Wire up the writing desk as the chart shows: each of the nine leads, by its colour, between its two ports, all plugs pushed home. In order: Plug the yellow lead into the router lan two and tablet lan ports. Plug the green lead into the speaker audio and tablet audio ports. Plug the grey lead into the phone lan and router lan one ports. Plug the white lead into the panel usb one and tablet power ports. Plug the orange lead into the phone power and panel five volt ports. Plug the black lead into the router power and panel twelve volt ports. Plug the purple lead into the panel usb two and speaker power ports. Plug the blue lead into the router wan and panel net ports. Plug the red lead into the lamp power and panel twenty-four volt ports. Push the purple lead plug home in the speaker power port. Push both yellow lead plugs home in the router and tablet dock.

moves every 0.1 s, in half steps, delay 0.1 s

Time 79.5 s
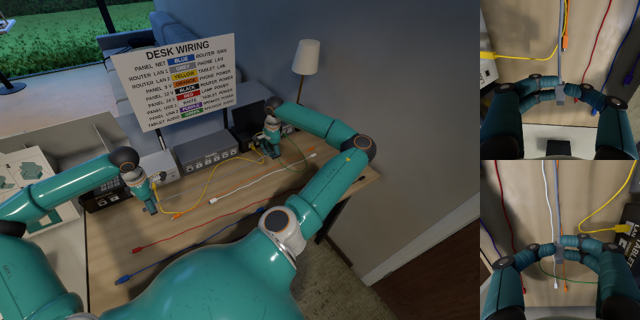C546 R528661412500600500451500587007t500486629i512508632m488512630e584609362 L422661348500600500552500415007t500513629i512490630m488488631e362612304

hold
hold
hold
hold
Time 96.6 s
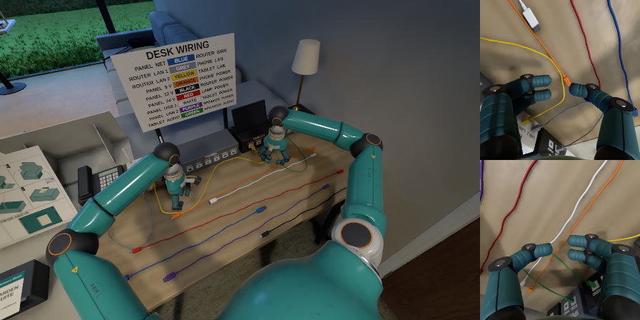C546 R535666407501600501411500545020t500481629i512518630m488518630e600620377 L447666359499600499493499400024t500521630i512480631m488480630e405619297

R592500550500530500500 L547500524502472499500
R591500548500530500500e542484472 L545500525502472499500
R591500548500530500500 L544502524500472500500e535494531
R592500550502528499500 L544506524500474500500e535492528
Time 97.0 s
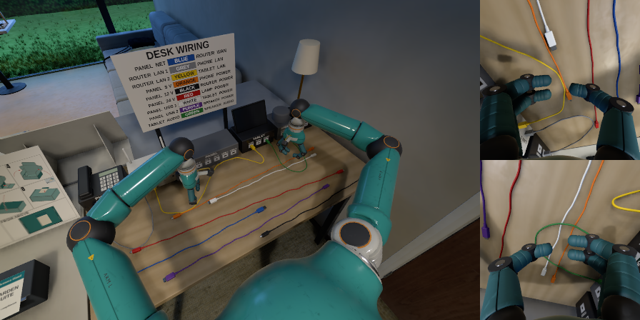C546 R555667418500600500423500564021t500481630i512519630m488518630e610618371 L457667364499600500514500401024t500521630i512480631m488480630e412619304

R592502550502530499500 L544512524502474499500
R591506548500530500500 L539524520502472499500
R586514545500528500500 L535530518500472500500
R570526537500524500500 L531532517499476498500
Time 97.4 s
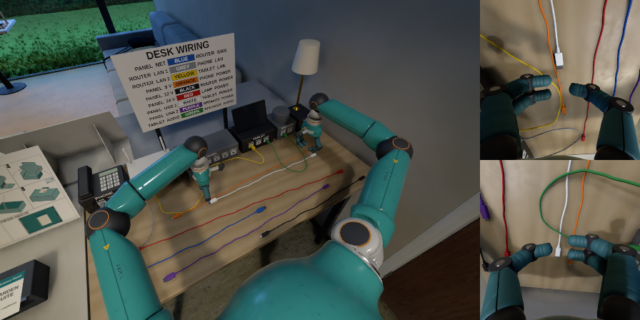C546 R575667429500600500440500580021t500481630i512519630m488518630e615616367 L466670369499600500535500406024t500521630i512480631m488480630e419619310

R555538528502520499500 L525532513500478497500
R538536519502514499500 L517528509502484499500
R524526511502510499500 L513520507501492502500
R511514507
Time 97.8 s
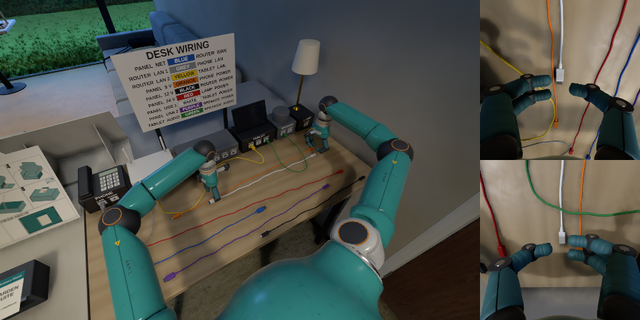C546 R586674434500600500451500587021t500481630i512519630m488518630e617618367 L471676371500600500547500412024t500521630i512480631m488480630e423623313

L503502500
R500500500 L500500500
hold
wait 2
R497516502 L500516500
